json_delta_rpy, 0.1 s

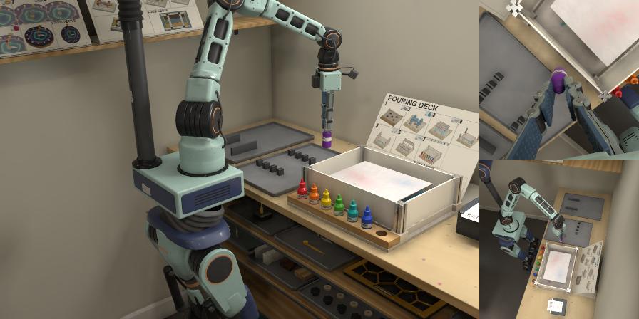R 504 -32 1091, 1 1 -100, -50 -87 -1, 18. Base. Camera -726 -1227 1647, 55 75 -37, 80 -60 -4

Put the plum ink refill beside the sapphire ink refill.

{"arm": {"position": {"x": -18.4, "y": -15.7, "z": 0.1}, "rotation": {"roll": -0.2, "pitch": 0.0, "yaw": 0.3}, "grip": 0.07}}
